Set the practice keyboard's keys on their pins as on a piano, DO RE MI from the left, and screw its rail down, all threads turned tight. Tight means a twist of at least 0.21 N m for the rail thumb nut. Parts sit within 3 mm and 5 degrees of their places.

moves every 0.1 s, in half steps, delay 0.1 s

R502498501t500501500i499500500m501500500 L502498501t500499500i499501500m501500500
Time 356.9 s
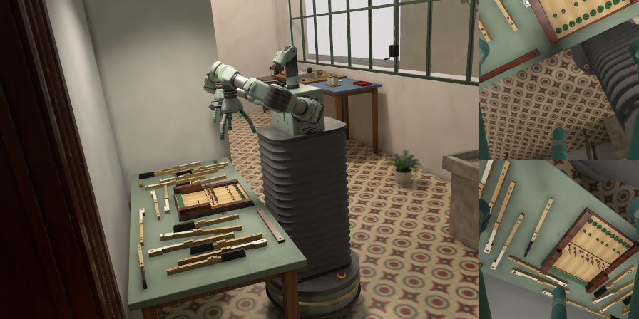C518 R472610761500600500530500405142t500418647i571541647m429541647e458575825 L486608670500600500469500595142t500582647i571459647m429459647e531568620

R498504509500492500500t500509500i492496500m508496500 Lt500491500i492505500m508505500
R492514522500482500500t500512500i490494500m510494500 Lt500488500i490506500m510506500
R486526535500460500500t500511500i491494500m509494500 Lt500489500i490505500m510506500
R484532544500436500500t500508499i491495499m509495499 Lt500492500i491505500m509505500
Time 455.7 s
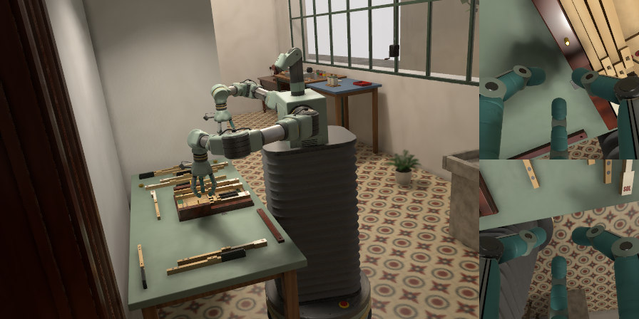C518 R467640773500600500546500589032t500476647i520512647m479512646e508588830 L445665641494600504476495597034t500524647i521488647m477487647e489598584

L523500349498500496500
L523500349497498497500
L523500349495498496500
L523500349
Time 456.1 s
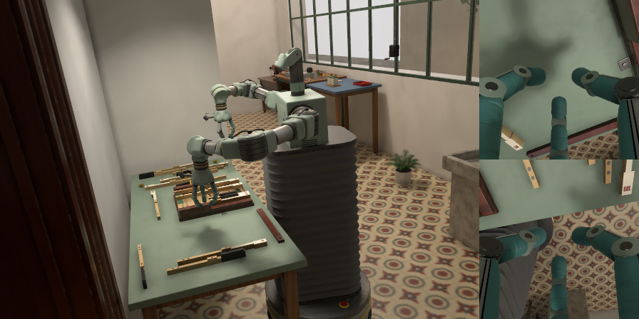C518 R467640772500600500546500589032t500476647i520512647m479512646e508588830 L450665613496600503476496597032t500524647i521488647m479488647e507597568

L522500351497500495500
L523502349
L522504351497500497500
L522508351497500497500
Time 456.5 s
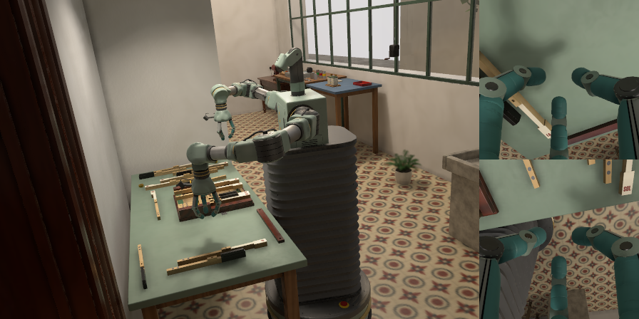C518 R467640772500600500546500589032t500476647i520512647m479512646e508588830 L452666592498600502476498597032t500524647i521488647m479488647e516597562

L521524361497500497500
L519540372497500497500
L516552406
L509550442
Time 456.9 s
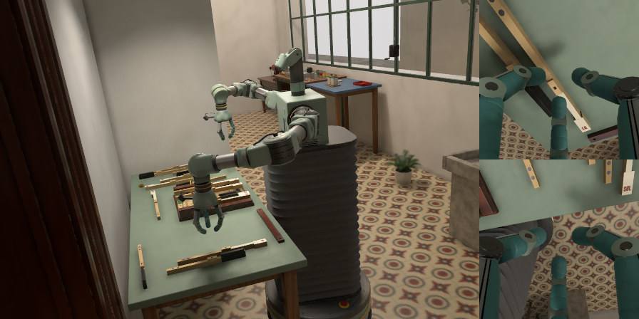C518 R467639772500600500546500589032t500476647i520512647m479512646e508588830 L456670569500600501476499597032t500524647i521488647m479488647e524599558

L506536474
L504518493
hold
hold
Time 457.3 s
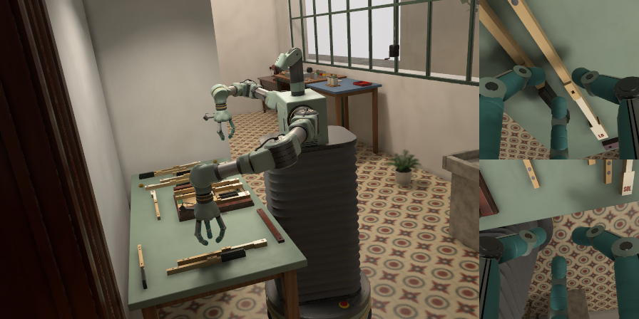C518 R467640772500600500546500589032t500476647i520512647m479512646e508588830 L456676564500600500476500597032t500524647i521488647m479488647e526601558

hold
L501508498
L500518494
L501536490
L499548489
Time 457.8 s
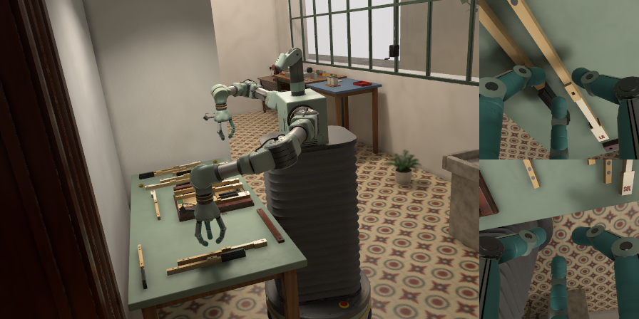C518 R467639772500600500546500589032t500476647i520512647m479512646e508588830 L457677564500600500476500597032t500524647i521488647m479488647e525602558

L501554493
L501554496
L503544500
L502532501
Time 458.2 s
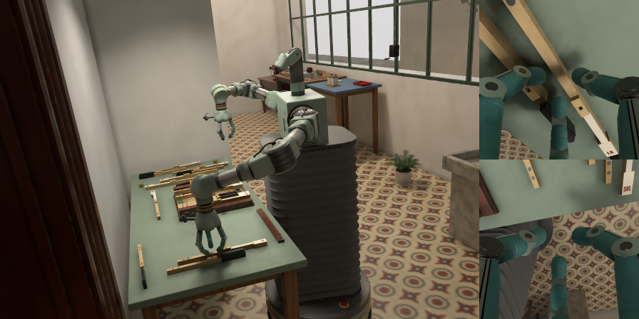C518 R467639772500600500546500589032t500476647i520512647m479512646e508588830 L456686562500600500476500597032t500524647i521488647m479488647e524606559

L502516501500498500500
hold
hold
Lt500495500i496503500m505503500
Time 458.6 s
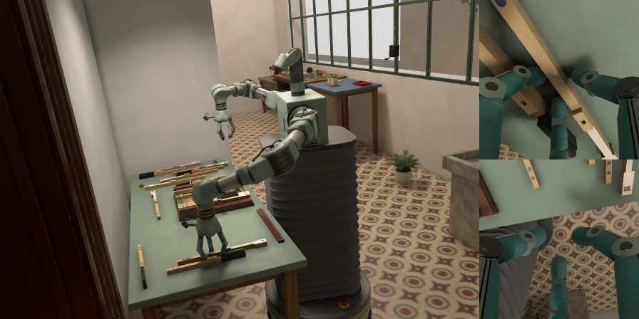C518 R467639772500600500546500589032t500476647i520512647m479512646e508588830 L456690562500600500475500597032t500524647i521488647m479488647e523608559

Lt500489500i490506500m510506500
Lt500492497i490506496m510506495
Lt500497500i497501500m503502499
Lt500496498i496503498m505503498
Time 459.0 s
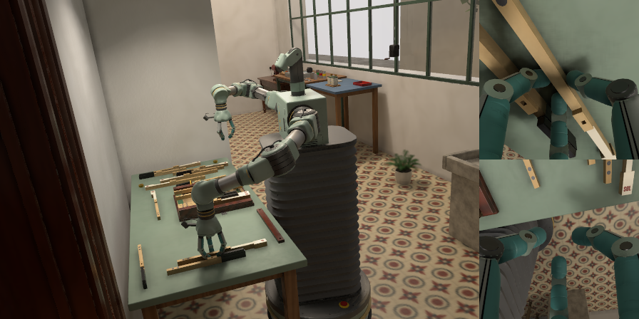C518 R467639772500600500546500589032t500476647i520512647m479512646e508588830 L456690562500600500475500597018t500517647i514491647m486491647e523608559

Lt500485494i487509493m513509493
Lt500476487i475516482m525516482
Lt500472482i472519476m528519476
L503494500t500475484i477517480m523517480
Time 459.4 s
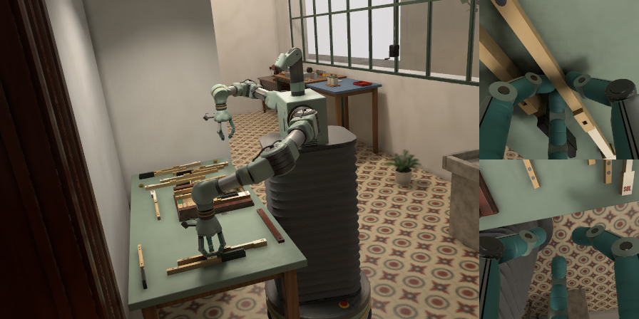C518 R467639772500600500546500589032t500476647i520512647m479512646e508588830 L456690562500600500475500597007t500515646i507493643m494493643e523608559

L503478500t500476486i480516483m521516483
L502458501t500478487i481515484m519516484
L502442501t500478488i482515485m519515485
L502440501t500479488m518515485
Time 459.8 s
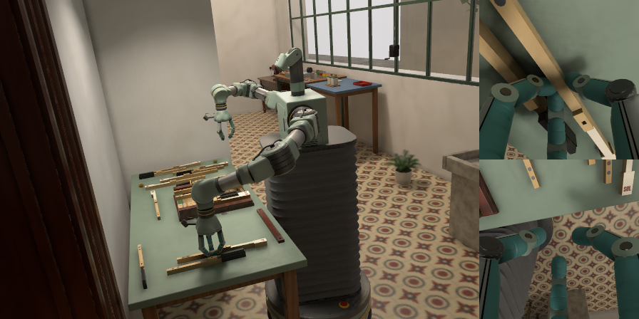C518 R467639772500600500546500589032t500476647i520512647m479512646e508588830 L456688562500600500475500597006t500515646i506493643m495493643e524607559

L502454501t500479489i483514486m517515486
Lt500480489i484514487m517514486
Li484513487m516514487
hold
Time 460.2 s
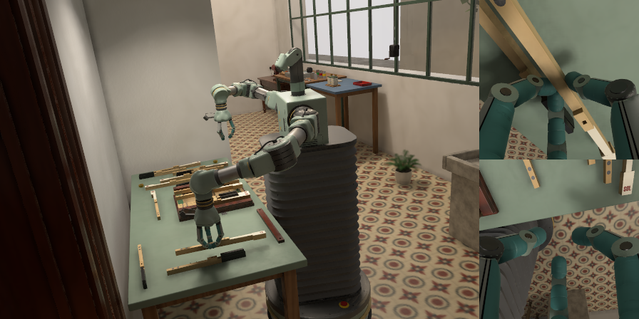C518 R467639772500600500546500589032t500476647i520512647m479512646e508588830 L456681562500600500475500597006t500515646i506493643m495493643e525604558

Lt500481490i485513488
Lm515513488
L502484501
L502462501i485512489
L501434511i486512489
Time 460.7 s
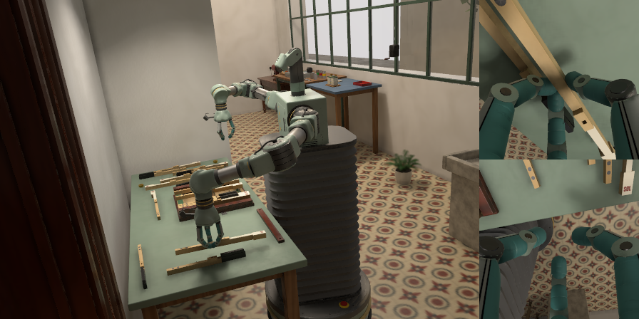C518 R467639772500600500546500589032t500476647i520512647m479512646e508588830 L456680562500600500475500597006t500515646i506493643m495493643e525603558

L498410533
L495410564m514513489
L488432597t500482490e473468514
L485462623503500500500
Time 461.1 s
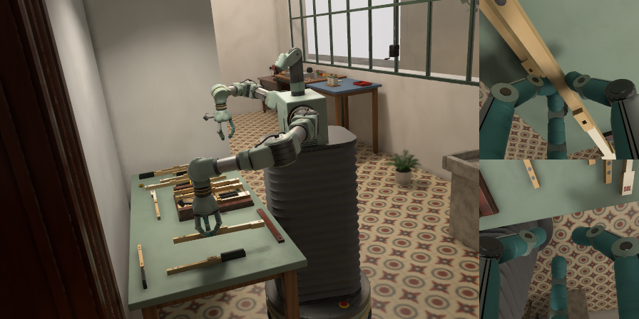C518 R467639772500600500546500589032t500476647i520512647m479512646e508588830 L456669566500600500475500597007t500515646i506493643m495493643e525599558

L481482636
L483492640
L482496642
L483498640502500501500
